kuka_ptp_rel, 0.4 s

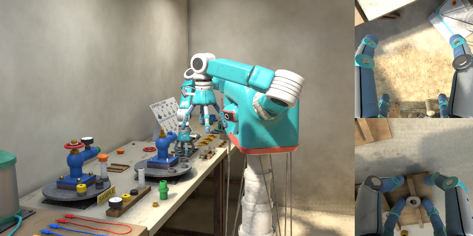R joints 81 73 -112 129 -112 54 -111, 319 -309 22, 1 0 -100, 99 15 1, 44, tips 0 -29 123, 29 0 123, 0 28 123, -28 0 123. L joints 53 104 -25 124 -63 102 -46, 305 402 328, 0 0 -100, 0 -100 0, 126, tips 0 73 123, 73 0 123, 0 -73 123, -73 0 123. Torso joints 451. Base. Camera 481 1699 605, -6 -98 -19, -100 7 -2

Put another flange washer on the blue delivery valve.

R: GRIP(34.4)
R: SET_thumb({thumb_x 0.0, thumb_y 4.1, thumb_z 0.0})
R: SET_index({index_x -5.8, index_y 0.0, index_z -0.9})
R: SET_middle({middle_x 0.0, middle_y -6.3, middle_z -1.7})
R: SET_ring({ring_x 4.1, ring_y 0.0, ring_z 0.1})
